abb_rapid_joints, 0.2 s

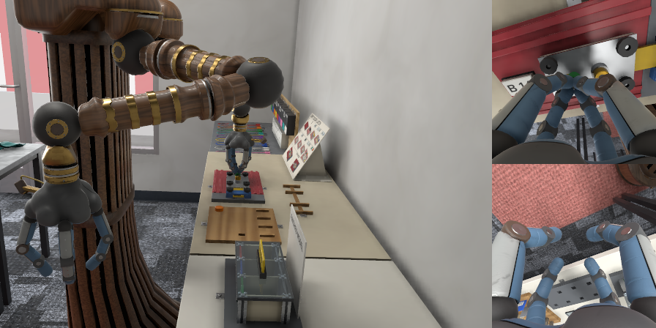R joints 37 86 103 122 100 81 0, 47 -721 197, 0 0 -100, 94 34 0, 60, tips 0 -40 179, 40 0 179, 0 40 179, -40 0 179. L joints 77 82 -125 136 -123 73 7, 404 321 79, 1 1 -100, 52 -86 0, 4, tips 0 9 178, 12 -1 179, -1 -15 180, -14 -1 180. Torso joints 464. Base. Camera 349 -1459 644, 5 96 -29, 100 -3 5
T_ROB_R: MoveAbsJ [36.9,86.5,103.2,121.7,100.1,80.8,0.1], vmax, fine, tool0;
T_ROB_R: g_MoveTo 59.8;
T_ROB_R: Set_thumb [0.0,-39.8,178.7];
T_ROB_R: Set_index [39.6,0.0,178.8];
T_ROB_R: Set_middle [0.0,39.6,178.8];
T_ROB_R: Set_ring [-39.7,0.0,178.8];
T_ROB_L: MoveAbsJ [77.0,81.7,-125.1,135.6,-122.9,73.0,7.5], vmax, fine, tool0;
T_ROB_L: g_MoveTo 4.4;
T_ROB_L: Set_thumb [0.0,9.5,178.3];
T_ROB_L: Set_index [11.8,-1.3,178.6];
T_ROB_L: Set_middle [-0.8,-14.5,179.9];
T_ROB_L: Set_ring [-14.5,-0.8,180.1];
Set_torso [464.1];
Set_base [0.0,0.0,0.0];

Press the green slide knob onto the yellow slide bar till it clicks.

T_ROB_R: MoveAbsJ [36.7,86.7,102.9,121.9,99.8,80.9,0.2], vmax, fine, tool0;
T_ROB_R: g_MoveTo 59.7;
T_ROB_R: Set_thumb [0.0,-39.4,179.0];
T_ROB_R: Set_index [39.6,0.0,179.4];
T_ROB_R: Set_middle [0.0,39.6,179.4];
T_ROB_R: Set_ring [-39.6,0.0,179.4];
T_ROB_L: MoveAbsJ [76.9,80.6,-126.4,134.1,-123.5,71.9,6.9], vmax, fine, tool0;
T_ROB_L: g_MoveTo 0.0;
T_ROB_L: Set_thumb [0.0,-25.9,148.3];
T_ROB_L: Set_index [-39.7,-0.2,129.5];
T_ROB_L: Set_middle [0.2,38.6,129.4];
T_ROB_L: Set_ring [39.5,0.3,128.6];
Set_torso [462.2];
Set_base [-0.1,-0.1,0.0];
